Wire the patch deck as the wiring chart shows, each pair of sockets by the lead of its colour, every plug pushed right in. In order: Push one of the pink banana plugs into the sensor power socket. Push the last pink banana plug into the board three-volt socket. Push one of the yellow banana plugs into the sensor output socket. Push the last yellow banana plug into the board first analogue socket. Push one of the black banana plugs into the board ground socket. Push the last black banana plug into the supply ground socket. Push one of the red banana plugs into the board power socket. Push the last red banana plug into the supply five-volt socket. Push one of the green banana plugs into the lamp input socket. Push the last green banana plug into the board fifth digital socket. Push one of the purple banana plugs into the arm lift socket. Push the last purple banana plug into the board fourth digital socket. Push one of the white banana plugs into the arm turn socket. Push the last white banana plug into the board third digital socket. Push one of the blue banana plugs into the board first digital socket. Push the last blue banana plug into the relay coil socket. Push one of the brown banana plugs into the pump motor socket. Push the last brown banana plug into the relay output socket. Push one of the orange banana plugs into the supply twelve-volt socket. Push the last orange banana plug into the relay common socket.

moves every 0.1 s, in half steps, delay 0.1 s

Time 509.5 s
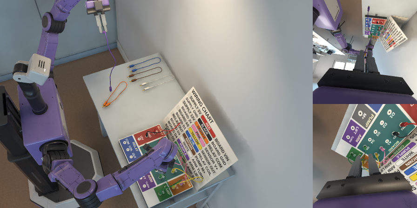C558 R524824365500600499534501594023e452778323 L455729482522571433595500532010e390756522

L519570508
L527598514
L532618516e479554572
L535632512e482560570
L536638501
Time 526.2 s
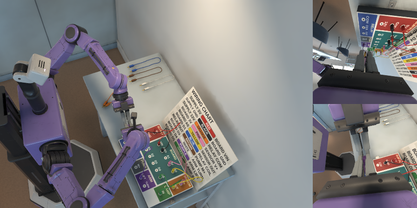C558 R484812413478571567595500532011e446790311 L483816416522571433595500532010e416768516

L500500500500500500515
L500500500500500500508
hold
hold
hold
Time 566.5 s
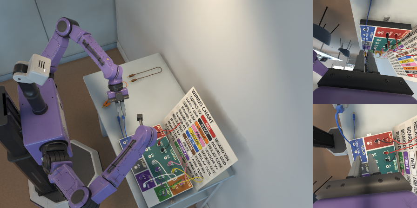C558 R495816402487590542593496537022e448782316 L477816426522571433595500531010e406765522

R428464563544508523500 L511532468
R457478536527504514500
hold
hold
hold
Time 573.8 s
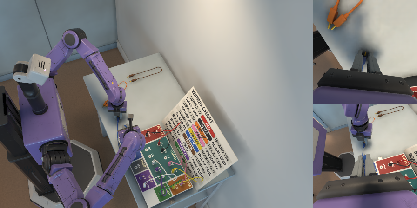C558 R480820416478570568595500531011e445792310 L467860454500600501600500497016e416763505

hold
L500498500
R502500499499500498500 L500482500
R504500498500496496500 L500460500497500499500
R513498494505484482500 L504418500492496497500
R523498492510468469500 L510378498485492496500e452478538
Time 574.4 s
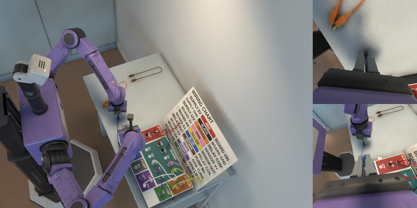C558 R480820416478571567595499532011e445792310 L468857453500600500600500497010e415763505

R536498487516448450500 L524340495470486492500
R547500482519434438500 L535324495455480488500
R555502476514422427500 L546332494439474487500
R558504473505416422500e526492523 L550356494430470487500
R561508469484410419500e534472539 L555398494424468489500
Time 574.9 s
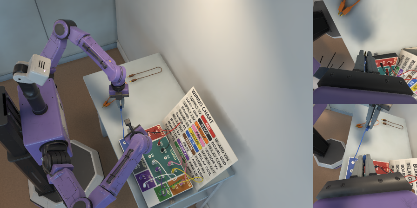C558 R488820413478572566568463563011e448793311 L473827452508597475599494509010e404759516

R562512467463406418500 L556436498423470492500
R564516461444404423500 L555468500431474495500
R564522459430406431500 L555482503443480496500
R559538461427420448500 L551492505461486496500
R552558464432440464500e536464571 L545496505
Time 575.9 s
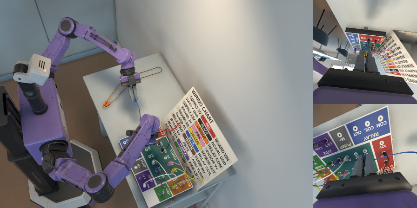C558 R506838401498600500472500596011e461782331 L490815453522571433595500531010e405773532

hold
R500510500
hold
hold
R500500500
hold
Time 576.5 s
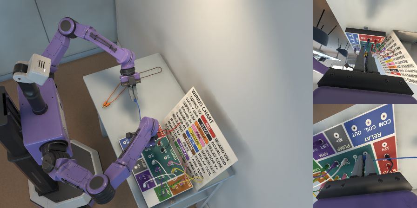C558 R506843401499600500472500596011e462784330 L490816453522571433595500531010e405773532

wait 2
R500502500
R501506502
R501512502
R501514502
R501516502
R498516501
R498516501
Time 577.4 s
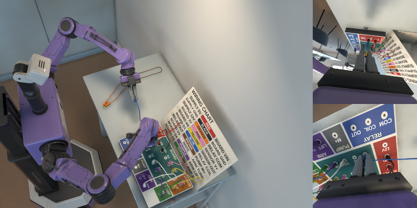C558 R507845401499600500472500596011e462784330 L490816453522571433595500531010e405773532

R500514500
R500516500
R500518500
R500520500
R500520500
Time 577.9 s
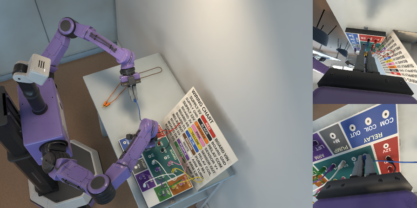C558 R507848401499600500472500596011e463785330 L490815453522571433595500531010e405773532

R500522500
R500524500
R500520500
hold
hold
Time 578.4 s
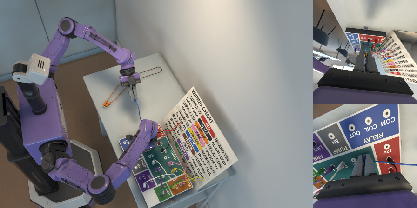C558 R507849401500600500472500596011e463786330 L489815453522571433595500531010e405773532

R500516500
R500510500
R497504499500500500500
R497502499
hold
hold
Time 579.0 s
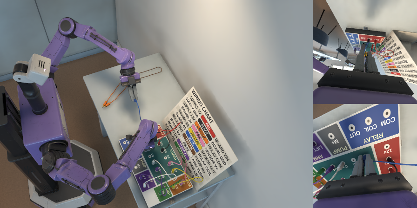C558 R506849401500600500472500596011e463786330 L490816453522571433595500531010e405773532

hold
R500500500500500500500
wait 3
R500500500500500500515
R500500500500500500512
hold
hold
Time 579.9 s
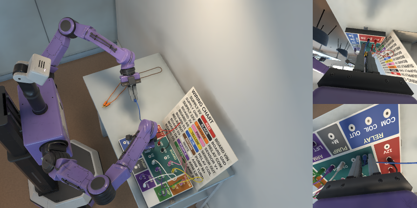C558 R506849401501600500472500596023e463785330 L490815453522571433595500531010e405773532

R500494500
R498480501
R498454501
R498416501
R498384501501502502500e481458511
R498362501504508503500e477452513
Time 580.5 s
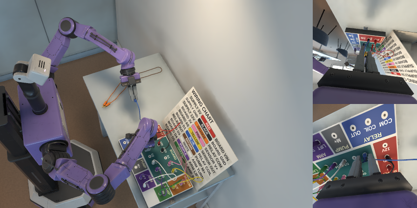C558 R506844401501600500472500596023e461783330 L490816453522571433595500531010e405773532

R497352504509520505500e474450515
R497346508518540509500e471448514
R492346517525558515500e469446519
R488348535532572520500e470446525
R481364558535580528500e473448532
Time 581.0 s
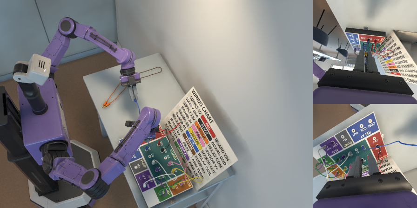C558 R506815402497600508489492599023e456773333 L490815453522571433595500531010e405773532

R473394583535582532500e481458535
R466430602534584539500e489468532
R464462612534582544500e494480525
R462482615532580549500e498486519
R462492615531578552500e500490518
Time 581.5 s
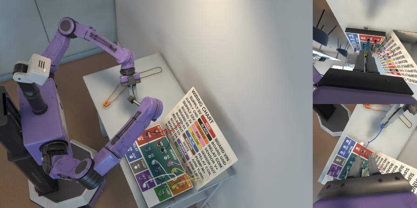C558 R501794418488593534546474585023e452765339 L490815453522571433595500531010e405773532

R462496615528576555500e501492517
R463500613527572558500e503496516 L500500500
R466512602525562557500e506500513
R473534583519550549500e510506506
R482552560513536536500
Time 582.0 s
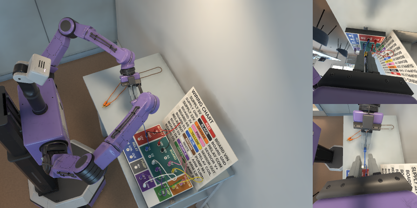C558 R493793440480578559588487546023e452763343 L490816453522571433595500531010e405773532

R488556536508520523500
R494546516505510511500
R498528505
hold
hold
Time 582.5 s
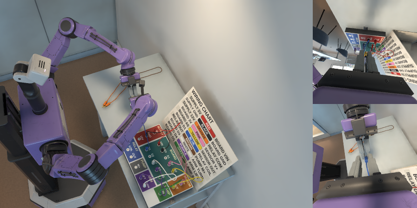C558 R491802448478571567595500531023e454765343 L490816453522571433595500531010e405773532

hold
hold
R500510500
R500522500
R500540504
R499552507
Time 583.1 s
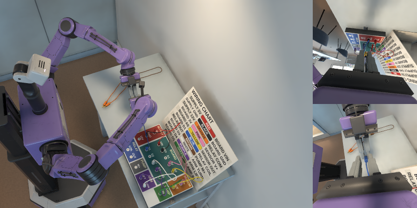C558 R491804448478571567595500531023e455765343 L490815453522571433595500531010e405773532

R499550512
R498538510
R497520508502500499500
R497508504502500499478
hold
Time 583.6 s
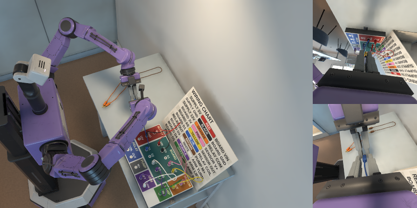C558 R491812450478571567595500531023e456767343 L490816453522571433595500531010e405773532

R500500500
hold
L500500500498500501514
L500500500498500501508
hold
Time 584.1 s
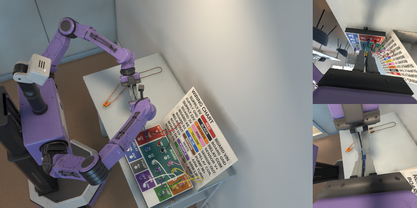C558 R491812450478570568595500531011e456767343 L490816453522571433595500531024e405773532

L500500500500500500500
R500498500 L498498501
R501494493 L495496509
R503486483501496497500 L492492521
R501480464505486487500 L488486545503494505500
R498478448509472472500 L487482566504486514500
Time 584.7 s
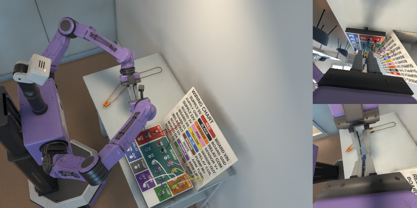C558 R491812449478570568595499531011e456767342 L489815454522571433595500531018e404773532

R489484430514452454500e489534430 L487486581509472529500
R483490417517436439500e488548417 L491492588513458542500
R479498408515424429500e486554418 L496500595517444554500
R478504402508416423500e481548427 L500504598521434559500
R476512398489410421500e478528449 L501512601523428558500
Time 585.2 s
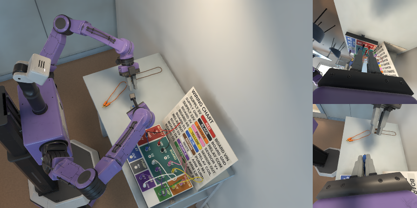C558 R489809434479571567571464561011e453775326 L487813471519580443583518553018e398768532

R476522394468406418500e479508470 L500520604526424556500
R478544389445402422500e482490491 L501540606527420552500
R482566387431404429500 L502556607529418548500
R485590392425416445500 L502572607529414544500
R488604404428434459500 L502582607531414538500
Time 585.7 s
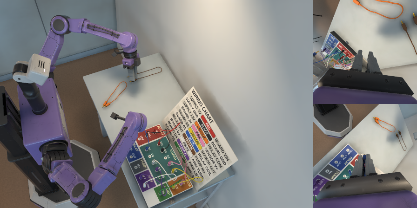C558 R484814415486591539505462592011e450776322 L488818489512592464540529587018e399762525

R492612426443460474500e509500509 L501586606533412533500
R495612452460480486500e516512506 L500588604535414528500
R497602475 L501584595533420522500
R498586490490498498500 L501580581530432517500
R498558496 L500564557522452509500
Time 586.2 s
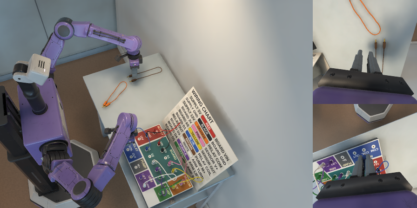C558 R483837401498600500472500596011e452777324 L488836511503600491474509596018e406760515

R497534499 L499550536516470506500
L500528518
R500504500
L501504502500498500500
L500502500
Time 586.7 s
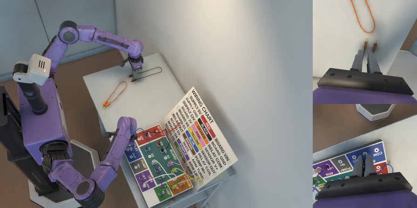C558 R482843401499600499472500596011e452778323 L488844518500600500458500591018e409761512

hold
hold
R500502500
R503506501
R503510501
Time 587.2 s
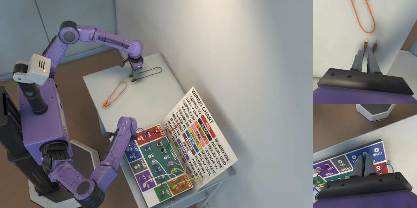C558 R482843401499600499472500596011e452778324 L488844518500600500457500590018e409761512

R503514501
R503514501
R502516499
R500516500
R500516500
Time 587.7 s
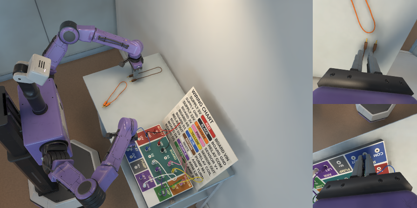C558 R483846401499600499472500596011e453779324 L488844518500600500457500590018e409761512

R500516500
R500518500
R500518500
R500520500
R500522500
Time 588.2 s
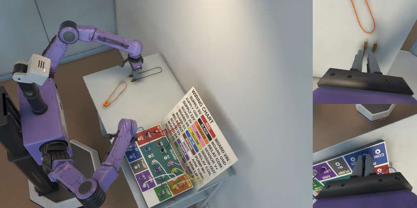C558 R483848401499600499472501596011e454779324 L488844518500600500457500590018e409761512

R500522500
hold
R500518500
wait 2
R500510500500500500500e505510497
R498504501
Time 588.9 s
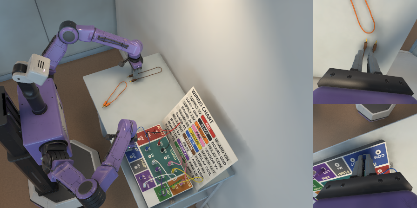C558 R483849401500600499472501596011e454780324 L488844518500600500457500590018e409761512

R497502499
hold
hold
hold
R498502501498500501514 L489512496
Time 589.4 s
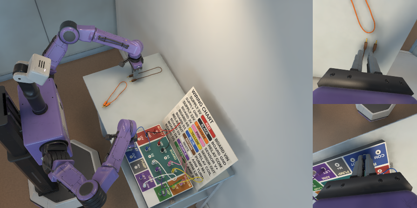C558 R483849401500600499472501596011e454781323 L488844518500600500457500590018e409761512

R498502501498500501512 L479532492e490498507
L470562488e494502510
L468582489e502508510
L477580489e510510506
L486564493e513512505
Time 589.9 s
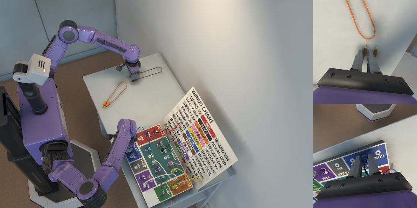C558 R483849401500600499472501596023e454780324 L484854516500600500457500590018e409761513

L495538498e511508504
L498518501502500499482e505506502
L500506500e503502501
Le500502500
hold
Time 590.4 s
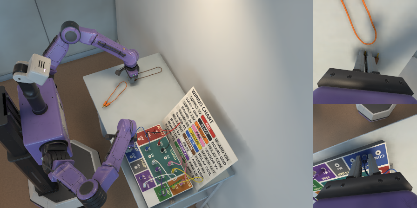C558 R483849401500600499472501596023e454780324 L483860515500600500457500590010e410763514

R500498500 L500500500
R500484500 L500486500
R500464500 L500464500
R500426500 L500420500497502499500
R498394501 L501380497497506499500
R498380501502500499500e471460505 L504344485492518497500
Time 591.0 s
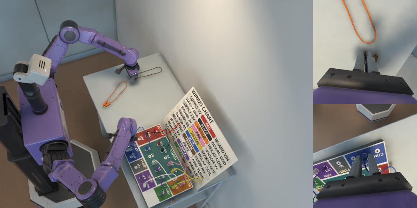C558 R483845401500600499472501596023e453779324 L483856515500600500457500590010e409761513

R500384504503504501500e475464507 L509328467484534494500
R509412514509518505500 L518328434477556489500
R518440525515534508500 L527344403470572483500
R529462542524554513500 L536380375469582477500
R537472551531570519500 L540420360467586472500
